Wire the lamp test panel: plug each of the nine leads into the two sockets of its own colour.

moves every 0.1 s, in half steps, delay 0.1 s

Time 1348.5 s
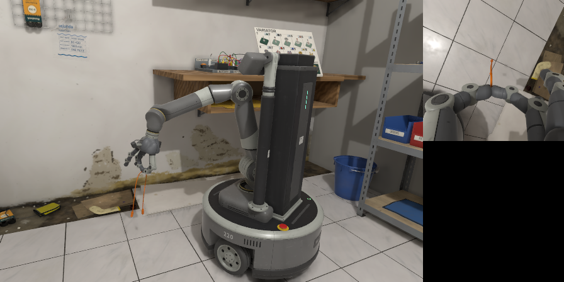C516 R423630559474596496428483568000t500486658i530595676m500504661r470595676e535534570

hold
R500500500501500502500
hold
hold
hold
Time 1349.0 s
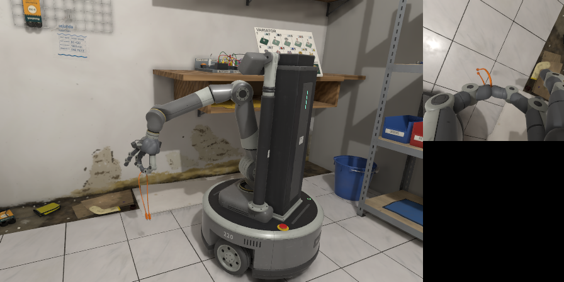C516 R423630559473596497428482568000t500486658i530595676m500504661r470595676e536534570

hold
hold
hold
hold
hold
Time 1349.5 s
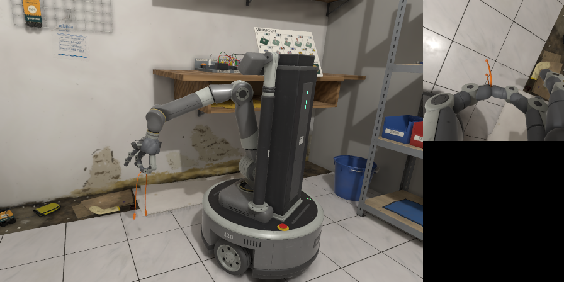C516 R423630559473596497428482568000t500486658i530595676m500504661r470595676e536534570

hold
hold
hold
hold
hold
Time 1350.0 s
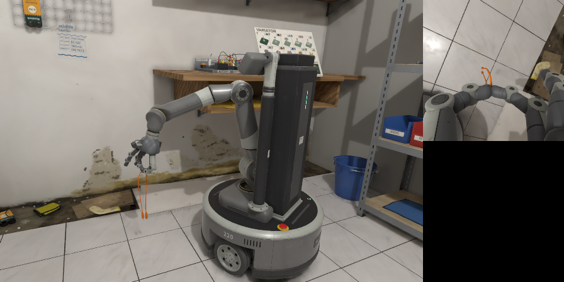C516 R423630559473596497428482568000t500486658i530595676m500504661r470595676e536534570

hold
hold
hold
hold
hold
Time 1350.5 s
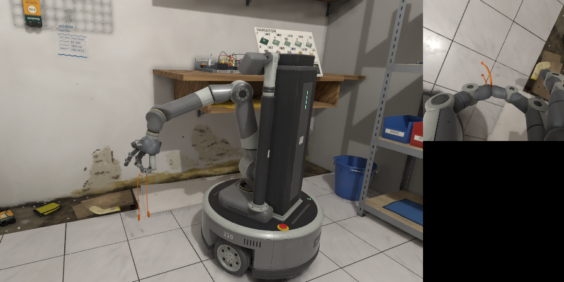C516 R423630559473596497428482568000t500486658i530595676m500504661r470595676e536534570

hold
hold
hold
hold
hold
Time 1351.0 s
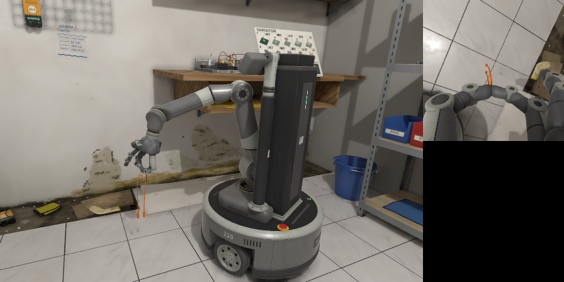C516 R423630559473596497428482568000t500486658i530595676m500504661r470595676e536534570

hold
hold
hold
hold
hold
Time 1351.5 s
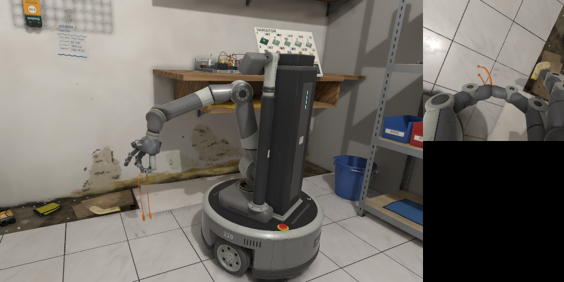C516 R423630559473596497428482568000t500486658i530595676m500504661r470595676e536534570

hold
hold
hold
hold
hold
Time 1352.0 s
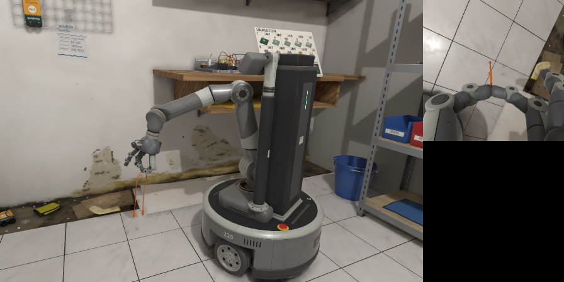C516 R423630559473596497428482568000t500486658i530595676m500504661r470595676e536534570

hold
hold
hold
hold
hold
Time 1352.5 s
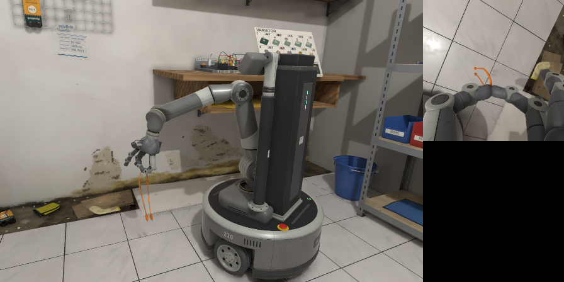C516 R423630559473596497428482568000t500486658i530595676m500504661r470595676e536534570

hold
hold
hold
hold
hold
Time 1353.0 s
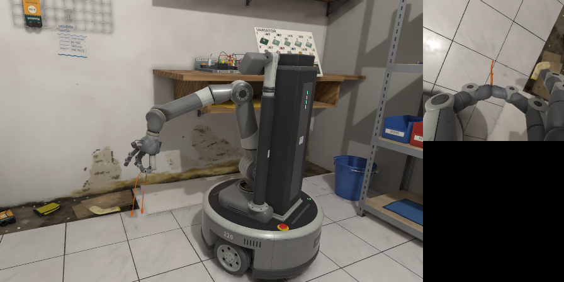C516 R423630559473596497428482568000t500486658i530595676m500504661r470595676e536534570

R500496500
R500490500e499492496
R500484500e499482496
R500478500e497476499
R500472500e498470501
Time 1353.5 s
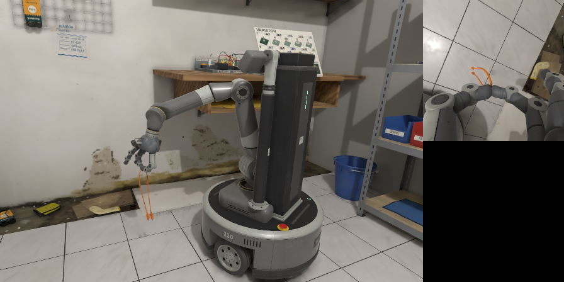C516 R423627559473596497428482568000t500486658i530595676m500504661r470595676e536531570

R500464500e498464501
R500458500e500460500
R500454500e500460500
R500450500e502460499
R500454500e500460500
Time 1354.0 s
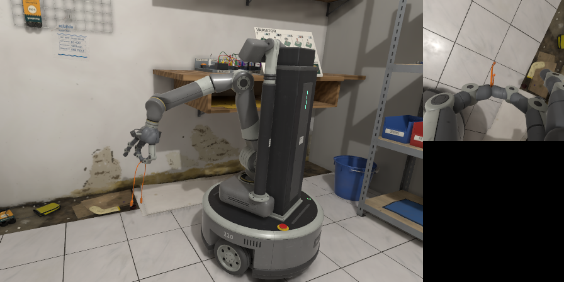C516 R423615559473596497428482568000t500486658i530595676m500504661r470595676e536520570

R502458499e498460501
R500460500e500460500
R500458500e500460500
R500462500e498460501
R500460500e498460501
